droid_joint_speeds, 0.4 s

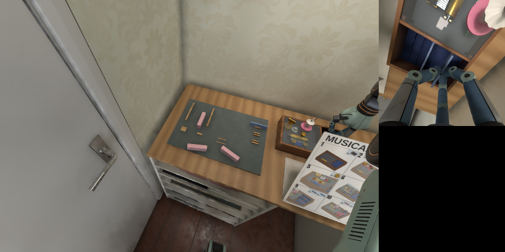R joints 18 61 41 2 74 -17, 630 -206 75, -6 2 -100, 100 -3 -6, 1, tips 0 -9 146, 6 6 145, -6 6 146. Torso joints 279. Base. Camera 40 236 699, 54 20 -82, 36 -93 0

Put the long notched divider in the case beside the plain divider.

[0.00, 0.03, -0.05, 0.00, 0.02, 0.00, 1.00, 0.000, 0.000, 0.000, 0.000, 0.000, 0.000, 0.000, 0.000, 0.000, 0.000, 0.000, 0.000, 0.000]
